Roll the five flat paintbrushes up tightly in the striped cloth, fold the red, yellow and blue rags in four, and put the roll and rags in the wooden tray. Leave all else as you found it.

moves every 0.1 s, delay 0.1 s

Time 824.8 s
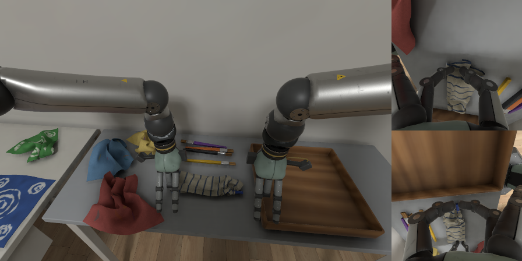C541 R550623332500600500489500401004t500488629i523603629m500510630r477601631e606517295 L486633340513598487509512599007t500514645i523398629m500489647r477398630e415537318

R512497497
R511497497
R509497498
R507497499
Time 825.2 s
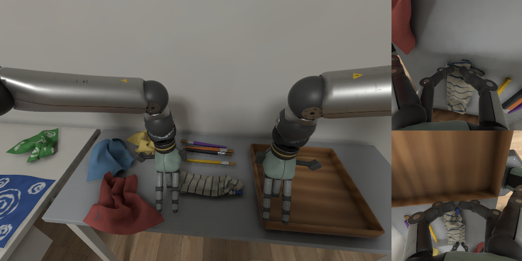C541 R555622331500600500489500401004t500488629i523603629m500510630r477601631e610517292 L486633340513598487509512599007t500514645i523398629m500489647r477398630e414537318

R504498499
hold
R500499499
R500499499
hold
Rt500498500m500501500
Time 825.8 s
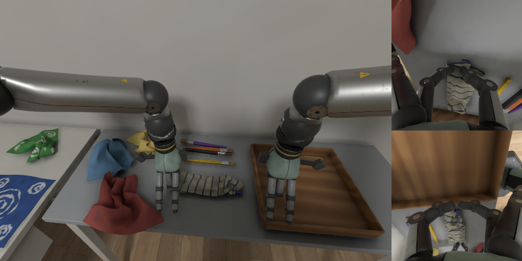C541 R556621331500600500489500401004t500488629i523603629m500510630r477601631e612517291 L486633340513598487509512599007t500514645i523398629m500489647r477398630e414537318

R498499500t500495500m500505500
R495500500t500492500m500508500
R490501500t500491500m500508500
R485501501
R481501502m500503500e484499511
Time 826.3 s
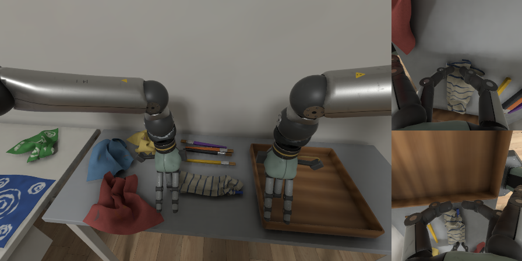C541 R554621331500600500489500401018t500482629i523603629m500517630r477601630e610517292 L486633340513598487509512599007t500514645i523398629m500489647r477398630e414537318

R478501502e482499512 Lt500501500
R477502502e481501513
R477503502e481503513
R481508501500501501500e484506512
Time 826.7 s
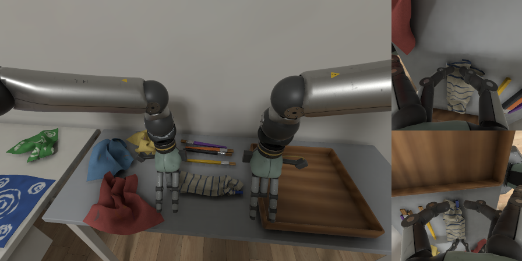C541 R545622332500600500489500401024t500478629i523603629m500520630r477601630e603517297 L486633340513598487509512599007t500514645i523398629m500489647r477398630e415537318

R484514500
R489519500500500500500
R492520501
R495520500
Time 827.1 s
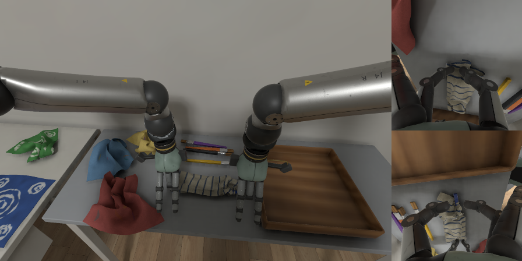C541 R538628333500600500489500401024t500478629i523603629m500520630r477601630e597520302 L486633340513598487509512599007t500514645i523398629m500489647r477398630e415537318

R498518500
R500513500
R500508500
hold
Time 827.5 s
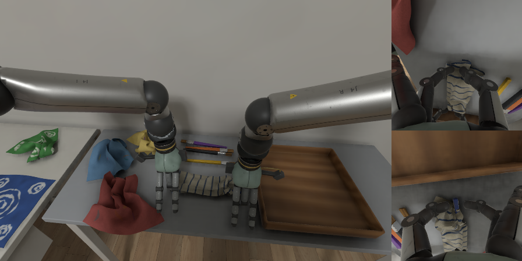C541 R537636333500600500489500401024t500478629i523603629m500520630r477601630e595525305 L486633340513598487509512599007t500514645i523398629m500489647r477398630e415537318

Lt500502501
hold
R500500499
Lt500501501
hold
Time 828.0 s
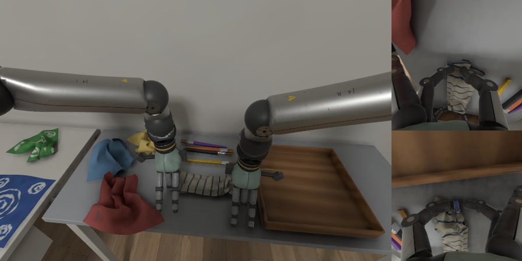C541 R536637334500600500489500401024t500478629i523603629m500520630r477601630e595526305 L486633340513598487509512599007t500514645i523398629m500489647r477398630e415537318

R500500499
hold
R500501499
hold
hold
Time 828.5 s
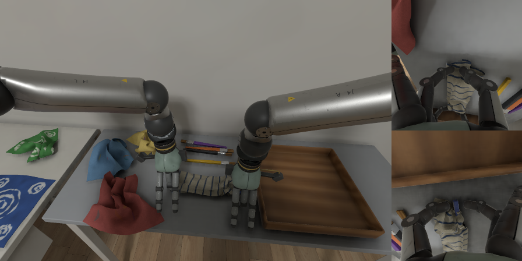C541 R536638333500600500489500401024t500478629i523603629m500520630r477601630e595526305 L486633340513598487509512599007t500514645i523398629m500489647r477398630e415537318

R500500499
R500501499
hold
hold
hold
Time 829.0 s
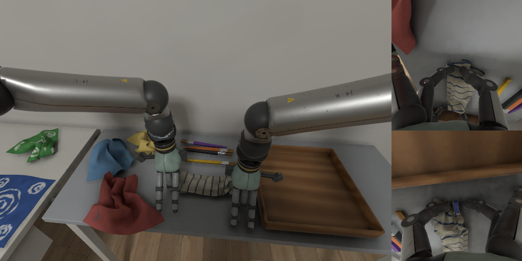C541 R536638333500600500489500401024t500478629i523603629m500520630r477601630e595526305 L486633340513598487509512599007t500514645i523398629m500489647r477398630e415537318

Rt500504500m500497500r500501499
Rt500506500m500495500
hold
Rt500504500m500495500r500502498
Rt500503500m500495500
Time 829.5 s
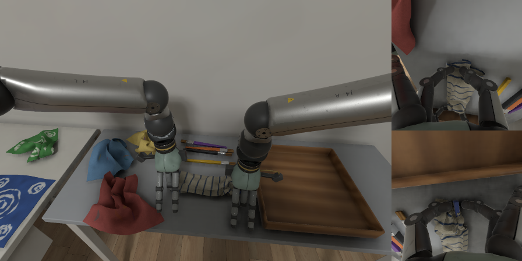C541 R536638333500600500489500401015t500483629i523603629m500515630r477601631e595526305 L486633340513598487509512599007t500514645i523398629m500489647r477398630e415537318

Rt500503500m500495500
Rt500503500m500496500
Rt500504500
Rt500500499m500498499 Lt500502500
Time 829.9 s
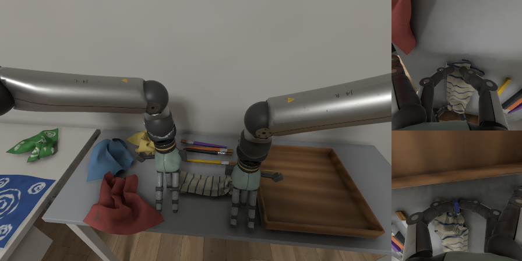C541 R536638333500600500489500401008t500485629i523603629m500511631r477600631e595526305 L486633340513598487509512599007t500514645i523398629m500489647r477398630e415537318

Rt500502498i500498502m500494497r500500499
R500500499t500504497i500494505m500491496r500496503
Ri500492507r500494505
R500500500r500494505
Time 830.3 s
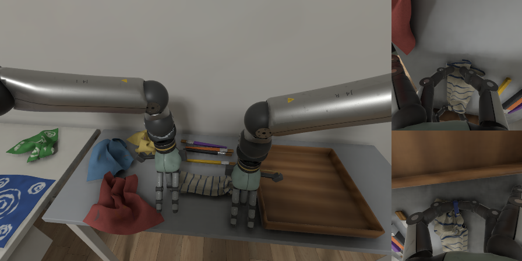C541 R536638333500600500489500401005t500486629i523599632m500509630r477597634e595526305 L486633340513598486509512599008t500514645i523398629m500489647r477398630e415537318

Rt500505498i500494505r500494505
Ri500492506r500493505 Lt500501501
hold
hold
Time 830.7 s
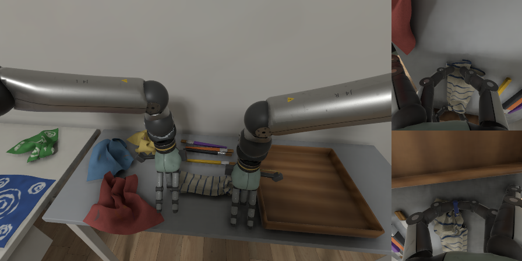C541 R536638333499600499489499401005t500486629i523595636m500508630r477595636e595527306 L486633340513598487509512599008t500514645i523398629m500489647r477398630e415537318

L500501499
R501500501
L500500499t500500501
Ri500495503r500496503
hold
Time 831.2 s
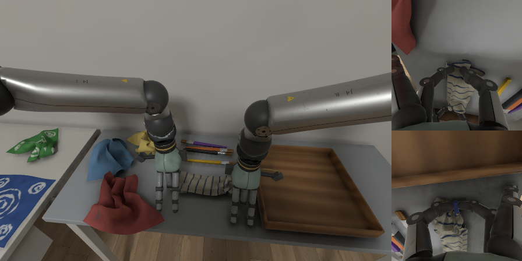C541 R536638333499600498489498401005t500486629i523593637m500508630r477592638e595526306 L486633340513598487509512599007t500514645i523398629m500489647r477398630e415537318

R500500500m500494497 Lt500501500
Ri500493504
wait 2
R501499500
R502497500t500504498i500493504r500497502
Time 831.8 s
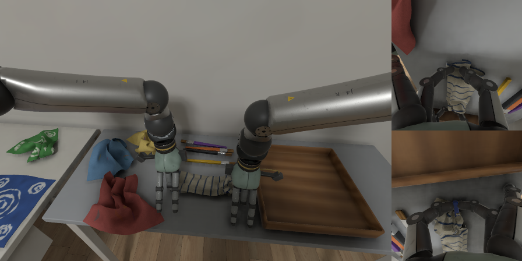C541 R536637333500600499489499401005t500486629i523591638m500508630r477592638e595526306 L486633340513598487509512599007t500514645i523398629m500489647r477398630e415537318

R503495500
R503492499i500493504
R504490498i500493504
R505488498
